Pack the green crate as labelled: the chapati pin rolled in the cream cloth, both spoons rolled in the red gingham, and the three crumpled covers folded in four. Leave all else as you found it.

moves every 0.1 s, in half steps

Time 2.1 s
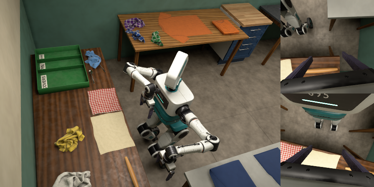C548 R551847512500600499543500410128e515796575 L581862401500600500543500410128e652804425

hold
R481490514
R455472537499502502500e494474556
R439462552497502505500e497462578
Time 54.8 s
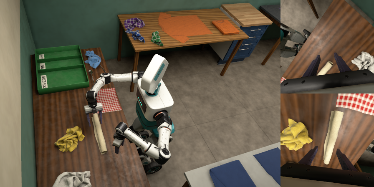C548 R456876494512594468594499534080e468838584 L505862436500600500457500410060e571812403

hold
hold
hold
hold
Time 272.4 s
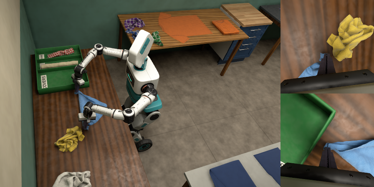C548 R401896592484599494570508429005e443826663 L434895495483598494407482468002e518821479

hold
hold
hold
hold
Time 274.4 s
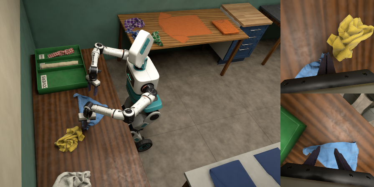C548 R441878575493600498576504436060e445816653 L434895495484598494407482468002e518821479

R589488462502496493500 L500500500502500499500
R587490463502494493500
R588490465502494493500
R589488464502494493500
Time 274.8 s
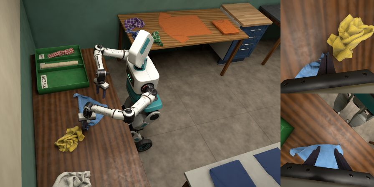C548 R461875567497600499579502439060e447813642 L434896495484599494407483468002e517821479

R582488467502496493500
R550494478
hold
R500500500499498498500
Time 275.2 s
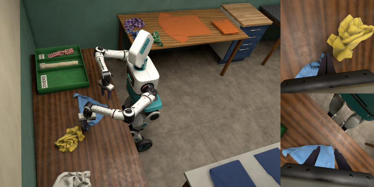C548 R470874563499600500580501440060e449811634 L434895495484599494407483468002e518821479

hold
hold
R500528487500500500488
R500556473500500500476
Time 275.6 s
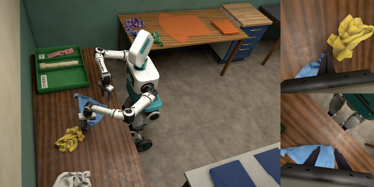C548 R470878561500600500580500440060e449813634 L434895495484598494407483468002e518821479

R502566466e505524469
R503566468500500500472e506526471
R501566470
R501562470
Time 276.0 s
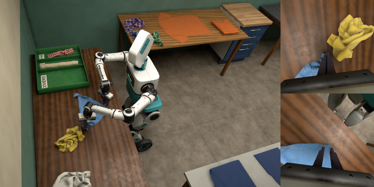C548 R471893554500600501580500440024e450820626 L434895495484598494407483468002e518821479

R500536481
R501510496
R500500500
hold
hold
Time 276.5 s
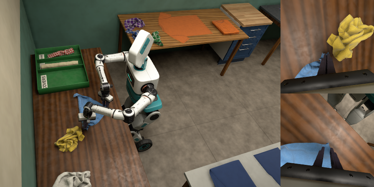C548 R471896552500600500580500440024e450823624 L434895495484598494407483468002e518821479

R496516501
R494532502
R496528501
R498516501
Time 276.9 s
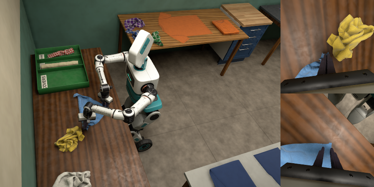C548 R470901552500600500580500440024e450826624 L434895495484599494407483468002e518821479

R500510500
R500508500
hold
R500504500
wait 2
R500504500500500500492
hold
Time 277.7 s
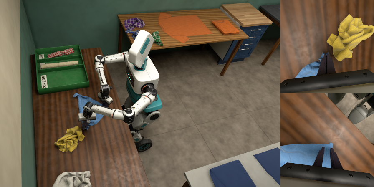C548 R470902552500600500580500440024e450826624 L434895495484598494407483468002e518821479

hold
hold
hold
hold
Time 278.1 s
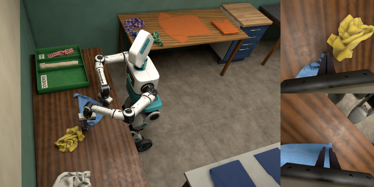C548 R470902552500600500580500440016e450826624 L434895495484598494407483468002e518821479

R500504500500500500495
hold
hold
hold
R501504502500500500496
